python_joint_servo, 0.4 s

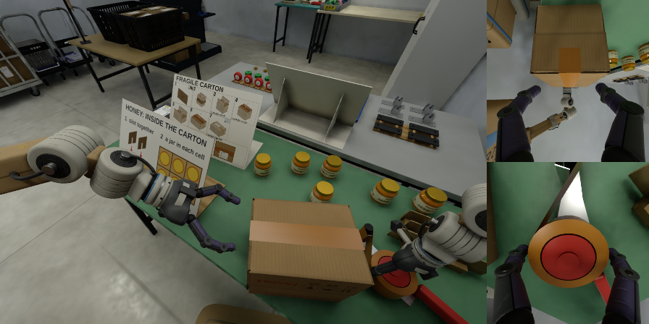R joints 79 55 -107 110 -67 -15 -143, 311 -349 35, 0 0 -100, 27 -96 0, 126, tips 0 -72 146, 0 71 146. L joints 62 54 -69 132 -46 0 -16, 295 68 231, 4 -82 -58, 100 7 -3, 90, tips 0 54 146, 0 -53 147. Torso joints 516. Base. Camera 99 12 626, 68 11 -72, 16 -99 0
right.servo_j([1.387, 0.951, -1.876, 1.918, -1.162, -0.266, -2.489])
right.gripper.move(0.126)
right.move_thumb(0.000, -0.072, 0.146)
right.move_index(0.000, 0.071, 0.146)
left.servo_j([1.083, 0.939, -1.204, 2.306, -0.798, 0.003, -0.275])
left.gripper.move(0.090)
left.move_thumb(0.000, 0.054, 0.146)
left.move_index(0.000, -0.053, 0.147)
torso.move(0.516)
base.move(0.000, 0.000, 0.000)

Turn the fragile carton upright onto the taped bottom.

right.servo_j([1.623, 0.991, -1.910, 2.077, -1.288, -0.133, -2.355])
right.move_thumb(0.000, -0.071, 0.146)
right.move_index(0.000, 0.072, 0.146)
left.servo_j([1.085, 0.939, -1.203, 2.307, -0.799, 0.004, -0.273])
left.move_index(0.000, -0.052, 0.147)
